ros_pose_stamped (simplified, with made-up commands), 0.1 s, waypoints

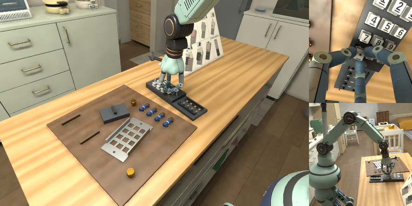R 513 -126 57, 5 -2 -100, -22 -97 1, 15, tips 0 -16 146, 13 7 146, -14 8 146. Base. Camera 144 361 467, 52 -57 -63, -71 -70 4
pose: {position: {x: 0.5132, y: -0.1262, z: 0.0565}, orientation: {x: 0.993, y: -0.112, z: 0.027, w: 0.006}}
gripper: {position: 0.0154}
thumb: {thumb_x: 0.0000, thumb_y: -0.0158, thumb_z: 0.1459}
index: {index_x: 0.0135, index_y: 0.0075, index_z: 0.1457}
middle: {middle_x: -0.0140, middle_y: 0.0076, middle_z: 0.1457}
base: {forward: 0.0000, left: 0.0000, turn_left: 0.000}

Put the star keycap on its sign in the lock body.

pose: {position: {x: 0.5133, y: -0.1260, z: 0.0434}, orientation: {x: 0.993, y: -0.116, z: 0.026, w: 0.002}}
gripper: {position: 0.0009}
thumb: {thumb_x: 0.0000, thumb_y: -0.0113, thumb_z: 0.1440}
index: {index_x: 0.0073, index_y: 0.0042, index_z: 0.1429}
middle: {middle_x: -0.0080, middle_y: 0.0056, middle_z: 0.1437}
base: {forward: 0.0000, left: 0.0004, turn_left: 0.000}
